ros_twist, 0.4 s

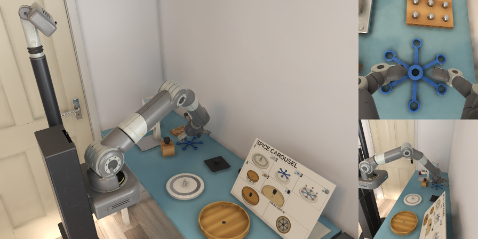R 691 404 48, 9 60 -80, 100 -3 9, 44, tips 0 -35 158, 30 125 157, 0 32 160, -30 125 157. Camera -187 -1024 1073, 44 76 -47, 85 -52 -5

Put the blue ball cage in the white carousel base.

twist: {linear: {x: 0.001, y: -0.002, z: -0.011}, angular: {x: 0.00, y: 0.00, z: 0.00}}
gripper: {position: 0.045}
thumb: {thumb_x: 0.000, thumb_y: 0.000, thumb_z: 0.000}
index: {index_x: 0.000, index_y: 0.000, index_z: 0.000}
middle: {middle_x: 0.000, middle_y: 0.000, middle_z: 0.000}
ring: {ring_x: 0.000, ring_y: 0.000, ring_z: 0.000}
